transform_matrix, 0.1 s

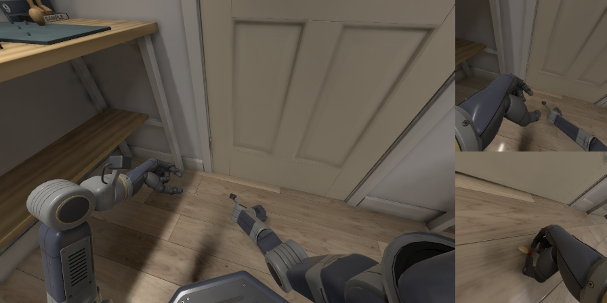R 510 -253 4, 6 -3 -100, 31 -95 4, 11, tips 17 28 107, 18 65 108, 6 44 74, -10 40 66, -21 39 59. L 429 52 504, 0 -71 -70, -100 0 0, 23, tips 15 -20 124, 15 -74 126, 6 -43 74, -10 -40 66, -22 -39 59. Base. Camera 113 -18 896, 71 -16 -69, -21 -98 0
right matrix: 0.949 0.310 0.059 0.510 0.312 -0.950 -0.028 -0.253 0.048 0.045 -0.998 0.004; gripper: 0.011; thumb: 0.017 0.028 0.107; index: 0.018 0.065 0.108; middle: 0.006 0.044 0.074; ring: -0.010 0.040 0.066; little: -0.021 0.039 0.059
left matrix: 0.000 -1.000 -0.002 0.429 -0.703 0.001 -0.711 0.052 0.711 0.002 -0.703 0.504; gripper: 0.023; thumb: 0.015 -0.020 0.124; index: 0.015 -0.074 0.126; middle: 0.006 -0.043 0.074; ring: -0.010 -0.040 0.066; little: -0.022 -0.039 0.059
base: 0.000 0.000 0.000

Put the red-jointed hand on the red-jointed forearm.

right matrix: 0.949 0.310 0.060 0.511 0.312 -0.950 -0.027 -0.253 0.048 0.045 -0.998 0.001; gripper: 0.012; index: 0.017 0.065 0.108
left matrix: 0.002 -1.000 -0.003 0.429 -0.703 0.001 -0.711 0.052 0.711 0.004 -0.703 0.504; index: 0.015 -0.073 0.126; little: -0.021 -0.039 0.059
